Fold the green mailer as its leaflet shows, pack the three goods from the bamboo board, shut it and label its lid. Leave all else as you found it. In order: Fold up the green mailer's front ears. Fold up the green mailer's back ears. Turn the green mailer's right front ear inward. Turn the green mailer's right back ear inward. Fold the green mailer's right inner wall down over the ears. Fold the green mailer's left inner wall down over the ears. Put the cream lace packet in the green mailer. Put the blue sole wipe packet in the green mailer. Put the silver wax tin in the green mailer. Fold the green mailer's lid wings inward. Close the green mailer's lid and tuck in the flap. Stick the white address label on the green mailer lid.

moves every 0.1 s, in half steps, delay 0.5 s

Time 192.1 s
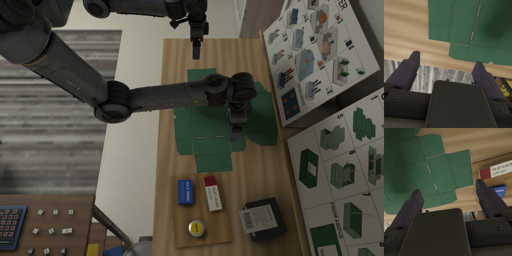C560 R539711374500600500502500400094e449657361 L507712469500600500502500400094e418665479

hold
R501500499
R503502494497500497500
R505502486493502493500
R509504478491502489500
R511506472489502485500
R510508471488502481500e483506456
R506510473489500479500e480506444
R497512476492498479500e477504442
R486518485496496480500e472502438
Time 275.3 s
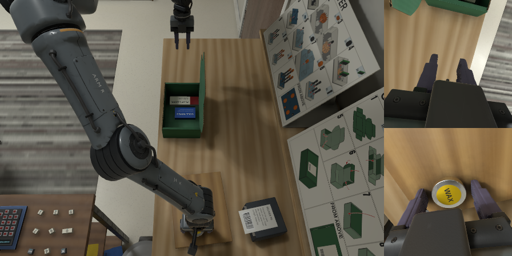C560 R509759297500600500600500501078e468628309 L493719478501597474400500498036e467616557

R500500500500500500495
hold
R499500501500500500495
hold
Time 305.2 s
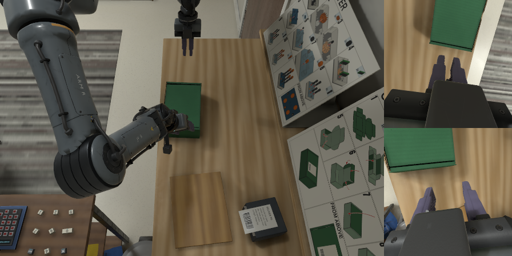C560 R501722373539586533591458503045e456612294 L499697448500597478400500503000e492615535

R547468400497498479500
R547468400499498480500
R545468401499496480495
R547468400497496479500
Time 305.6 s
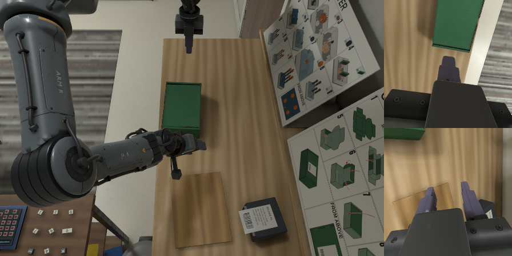C560 R511715350552579533582444506041e448601288 L500690443499598483400500503000e500607527

R547468400497496479500
R548468401497496479500
R546470404499498480500
R535476424499498483500
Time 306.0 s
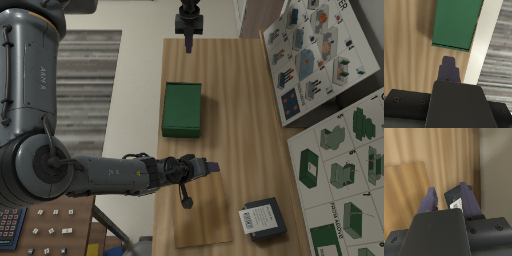C560 R521709331561572533574433508036e444596286 L500690443499599483400500503000e501607526

R524482446499498489500
R511492472500500494500
hold
hold
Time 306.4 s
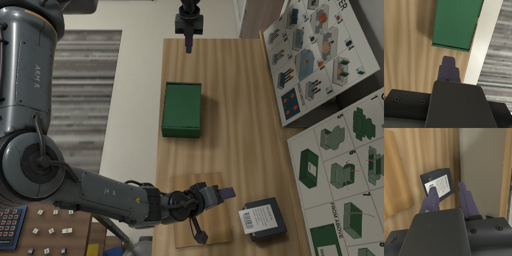C560 R533700306572560535560421512036e442594285 L500690443499599483400500503000e501607526

hold
hold
R500506500e503504500 L500506500e500506500
R500518500e503516500 L500518500e500518500
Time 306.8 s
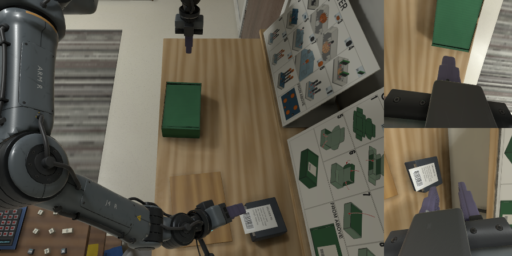C560 R536698298575556535556418513036e443595285 L500690443499599483400500503000e501607526

R500532500e500532500 L500532500e500532500
R500544500e501542501 L500544500e499540501
R500550500e506546503 L500550500e497544500
R500542500e504540501 L500540500e499538501
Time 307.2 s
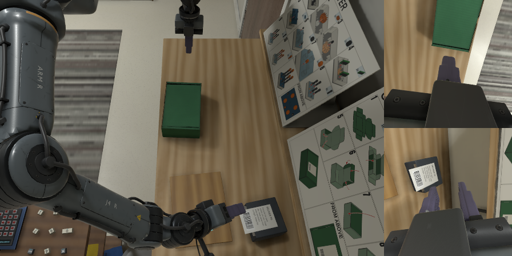C560 R536699298575556535556418512036e443595285 L500690443499599483400500504000e501608526

R500536500e500534500 L500536500e500536503
R500536500e499536499 L500536500e500536503
R500538500e500538500 L500538500e500538500
R500536500e500536500 L500536500e500536500
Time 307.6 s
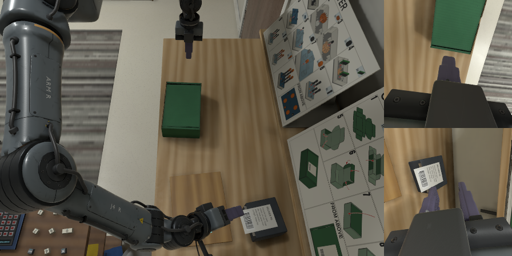C560 R536708298575556535556418512036e444604286 L500699443499599483400500504000e500616526

R501536499e500536500 L500536500e500536500
R500536500e500536500 L500538500e499538501
R499534501e499532499 L500534500e501534501
R500536500e499536499 L500536500e501536501
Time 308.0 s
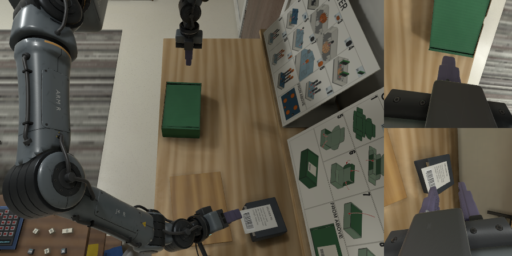C560 R536716298575556535556418512036e444612286 L500708443499599483400500504000e500625526

R501538499e499540499 L500540500e500540500
R499540499e499538499 L500538500e499540501
R500530500e496532499 L500528500e501534501
R500516500e494518497 L500516500e501522501
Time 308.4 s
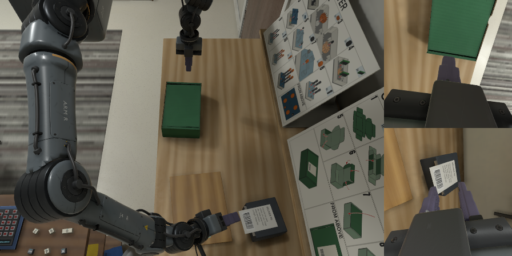C560 R536724298575556535556418512036e444620286 L500716443499599483400500503000e500633526

Le501508501
hold
hold
R509510502502500491500
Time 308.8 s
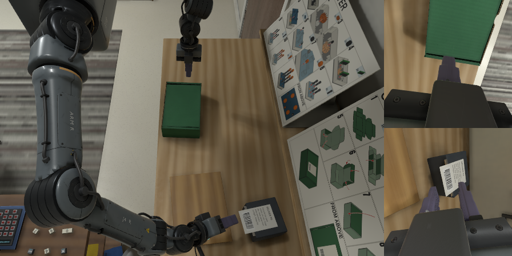C560 R536732298575556535556418512036e443629286 L500724443499599483400500503000e500641526

R517518502505500480500
R526526504505500467500
R532530507508502458500
R530528511509502465500
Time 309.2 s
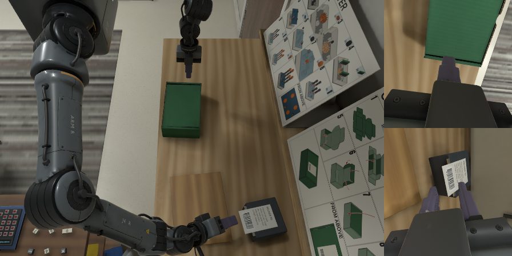C560 R536733298575556535556418512036e443629285 L500724443499599483400500503000e501642526

R529522513506500476500
R532512507
R530508505
R526504501
